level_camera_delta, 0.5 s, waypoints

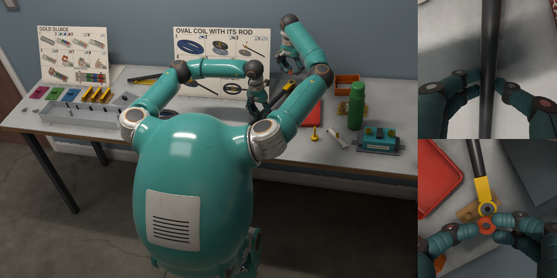R 161 1141 1529, -1 100 0, -66 0 75, 14, tips 0 -18 130, 12 13 131, -12 13 131. L 10 1199 1351, 1 100 4, 76 2 -65, 13, tips 0 15 145, 12 -14 146, -12 -14 146. Base. Camera 1234, -11 69 72, 99 16 0

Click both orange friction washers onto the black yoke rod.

R500500500500500500486t500504498i500496497m500496498 L500503500499500500487t500473486i500523489m500524488
